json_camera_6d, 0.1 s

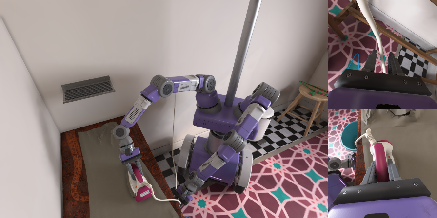R -130 320 906, 34 94 -1, -87 31 -38, 31. L 54 573 1084, -59 80 14, -66 -57 49, 34. Camera 1526, 0 -78 -62
{"right": {"position": [-0.130, 0.320, 0.906], "rotation": [0.353, -0.135, -0.926, -0.873, 0.308, -0.377], "gripper": 0.031}, "left": {"position": [0.054, 0.573, 1.084], "rotation": [-0.465, -0.197, -0.863, -0.662, -0.570, 0.487], "gripper": 0.034}}

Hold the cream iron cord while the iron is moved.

{"right": {"position": [-0.130, 0.320, 0.906], "rotation": [0.352, -0.134, -0.926, -0.874, 0.307, -0.376], "gripper": 0.000}, "left": {"position": [0.053, 0.572, 1.084], "rotation": [-0.472, -0.194, -0.860, -0.663, -0.566, 0.491], "gripper": 0.000}}
